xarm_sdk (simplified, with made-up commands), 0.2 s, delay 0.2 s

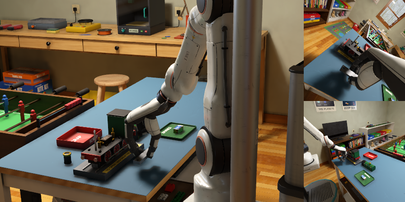R 446 -196 842, 1 -5 -100, 99 16 1, 19, tips 22 44 176, 34 84 178, 9 84 178, -15 61 79, -31 60 73. Base. Camera -428 1000 1482, 55 -78 -30, -83 -56 -3
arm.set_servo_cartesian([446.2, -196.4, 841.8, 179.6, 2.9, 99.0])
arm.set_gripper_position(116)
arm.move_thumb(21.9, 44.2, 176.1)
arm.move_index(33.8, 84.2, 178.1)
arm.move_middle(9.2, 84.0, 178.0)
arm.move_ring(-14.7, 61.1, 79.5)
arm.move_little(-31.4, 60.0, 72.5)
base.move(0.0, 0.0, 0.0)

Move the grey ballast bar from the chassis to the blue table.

arm.set_servo_cartesian([430.5, -199.4, 804.6, 180.2, 2.9, 99.1])
arm.set_gripper_position(26)
arm.move_thumb(23.4, 60.9, 171.1)
arm.move_index(32.2, 75.4, 175.3)
arm.move_middle(8.6, 75.3, 174.4)
arm.move_ring(-15.1, 61.7, 79.1)
arm.move_little(-30.8, 59.9, 72.5)
base.move(0.0, 0.1, 0.0)
